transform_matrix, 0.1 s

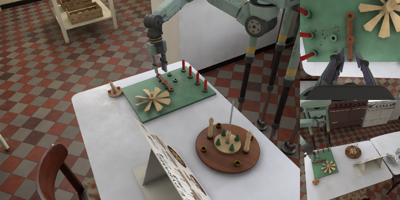R 682 -190 86, 1 16 -99, 100 -5 0, 32. Base. Camera 1193 845 846, -30 -71 -64, -89 46 -9
matrix: 0.046 0.999 0.010 0.682 0.986 -0.047 0.159 -0.190 0.159 0.003 -0.987 0.086; gripper: 0.032
base: 0.000 0.000 0.000

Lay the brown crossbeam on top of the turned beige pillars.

matrix: 0.037 0.999 0.006 0.682 0.989 -0.037 0.141 -0.187 0.141 0.001 -0.990 0.064
